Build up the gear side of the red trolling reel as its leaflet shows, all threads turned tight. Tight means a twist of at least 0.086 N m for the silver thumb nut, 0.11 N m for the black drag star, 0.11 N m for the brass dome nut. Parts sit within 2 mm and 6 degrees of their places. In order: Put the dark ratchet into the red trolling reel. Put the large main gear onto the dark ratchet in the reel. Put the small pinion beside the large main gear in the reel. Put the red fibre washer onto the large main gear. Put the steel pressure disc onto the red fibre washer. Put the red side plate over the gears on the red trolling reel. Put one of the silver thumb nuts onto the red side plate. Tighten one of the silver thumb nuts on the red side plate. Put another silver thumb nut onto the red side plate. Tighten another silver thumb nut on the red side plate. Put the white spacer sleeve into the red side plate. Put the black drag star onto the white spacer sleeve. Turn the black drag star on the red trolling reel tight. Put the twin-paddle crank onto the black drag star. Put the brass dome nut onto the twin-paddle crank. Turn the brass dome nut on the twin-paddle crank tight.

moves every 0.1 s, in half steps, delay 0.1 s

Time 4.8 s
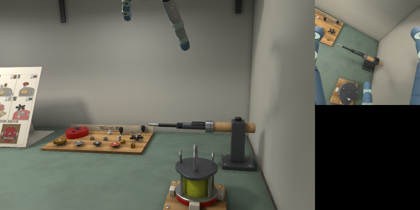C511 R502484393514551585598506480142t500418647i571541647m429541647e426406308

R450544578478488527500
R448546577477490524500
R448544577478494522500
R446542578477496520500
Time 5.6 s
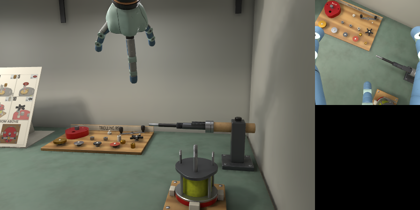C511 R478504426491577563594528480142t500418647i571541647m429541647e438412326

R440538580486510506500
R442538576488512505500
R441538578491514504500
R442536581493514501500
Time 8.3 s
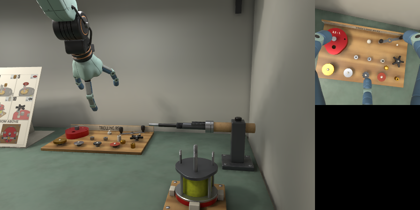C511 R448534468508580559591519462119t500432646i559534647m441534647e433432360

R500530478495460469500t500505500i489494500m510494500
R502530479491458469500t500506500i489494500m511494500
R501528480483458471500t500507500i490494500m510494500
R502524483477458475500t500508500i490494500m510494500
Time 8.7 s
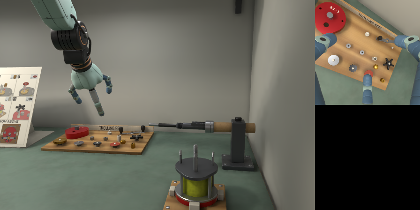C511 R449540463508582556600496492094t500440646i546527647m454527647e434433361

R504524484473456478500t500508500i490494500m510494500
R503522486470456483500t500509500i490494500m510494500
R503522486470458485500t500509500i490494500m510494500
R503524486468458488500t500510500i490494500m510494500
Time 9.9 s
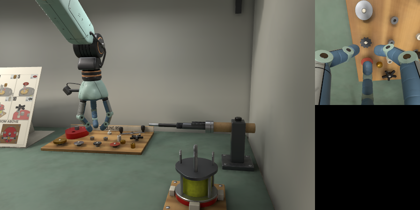C511 R449559453500600501565499576022t500479646i516509646m484509646e436456377

R501526498t500508497i489494495m511494495
R500514500t500517492i482489488m518489488
Rt500499501i504502501m496502501
Ri510506505m490506505
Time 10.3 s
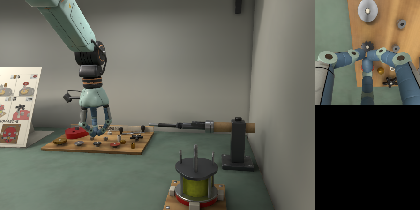C511 R449563453500600500564500577000t500489642i506502641m494502641e436458378

hold
hold
R499512502500502500500
R501524503
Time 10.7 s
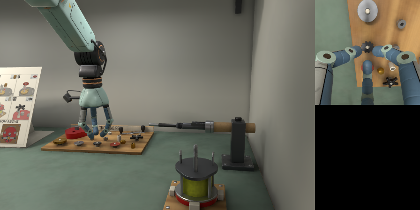C511 R449564453500600500565500576022t500481646i516509646m484509647e436458378

R501528503498502499500
R500524500
R498516499
R500506500
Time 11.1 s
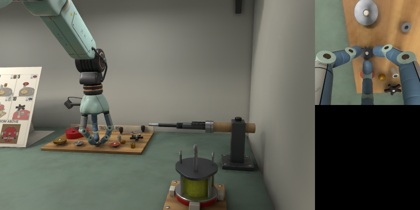C511 R449569453501600499565500576022t500480646i516509647m484509647e436462379

hold
hold
Rt500505500i496498500m504498500
hold
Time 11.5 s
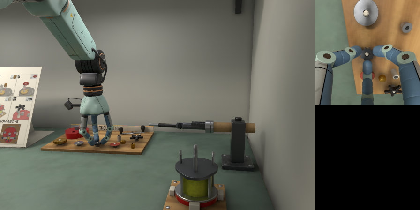C511 R449569453501600499565500576021t500481647i516509647m484509647e436462380

Rt500502500i496497500m505497500
Rt500502499i497498498m504498498
Rt500505497i493496496m507496496
hold
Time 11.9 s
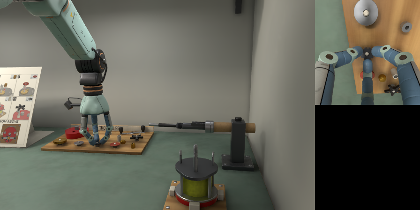C511 R449569453501600500565500576015t500483646i513508646m487508646e436462379

R500500500t500506498m506496497
R500498500499500502500i495497498
R500492500
R500486500
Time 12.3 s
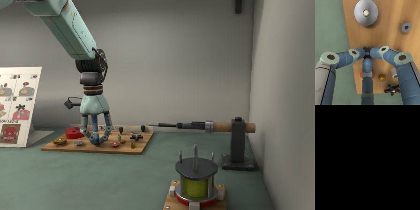C511 R449568453500600499565501576010t500487646i512506646m489507646e437461379

R500480500
R500476500
R500474500
R500476500
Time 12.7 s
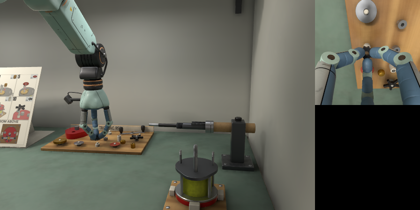C511 R449563453500600499565501576010t500486646i512506646m489506646e436459378

R500480500
R500488500
R500496500
hold
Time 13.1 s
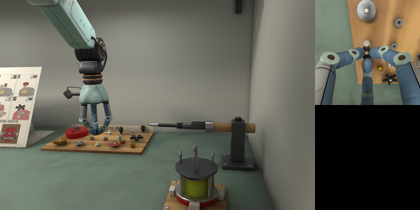C511 R449560453500600499565501576010t500486646i512506646m489506646e436457377

hold
R504482497
R509462491503502499500
R519442480512502499500
R530428470521500497500
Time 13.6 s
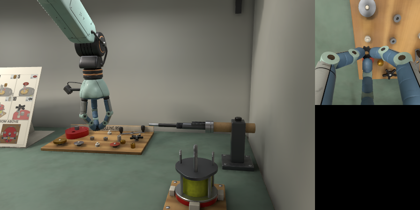C511 R452553452500600503566497575010t500486646i512506646m489506646e437450373

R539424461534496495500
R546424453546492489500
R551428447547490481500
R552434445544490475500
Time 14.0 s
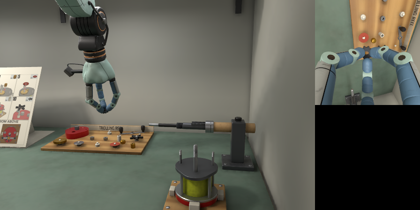C511 R462536443508594534560469573010t500486646i512506646m489506646e438427353

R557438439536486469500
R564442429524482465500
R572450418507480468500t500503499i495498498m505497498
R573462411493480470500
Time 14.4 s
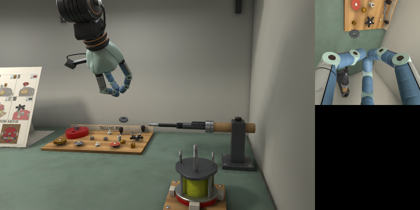C511 R476523428522582553540443572002t500489645i507504644m492504644e436415334

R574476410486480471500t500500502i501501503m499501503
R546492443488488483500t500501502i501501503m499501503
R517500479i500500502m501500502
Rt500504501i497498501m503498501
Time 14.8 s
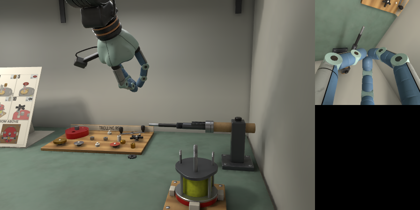C511 R486520415528582550525443579003t500490646i508505646m492505647e435411326

Rt500505500i496498500m504498500
R498496504500498500500t500491500i508505500m492505500
R492488512500496500500t500488499i510506499m490506499
R487480527496494498500
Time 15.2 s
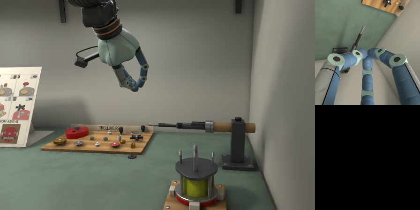C511 R485519416528582550524443579012t500485647i512507646m488507647e435411326

R480474546492486494500
R476486557490480488500
R480526555487476478500
R485562544483472471500
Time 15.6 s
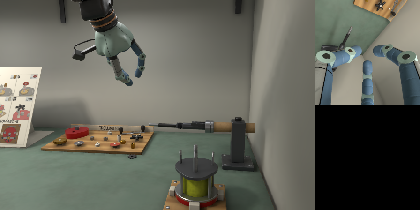C511 R481518427529583547507449586023t500480646i517510646m483510647e435414332

R491576531478474471500
R497574519472478475500
R502572514463480479500
R503568513460484487500
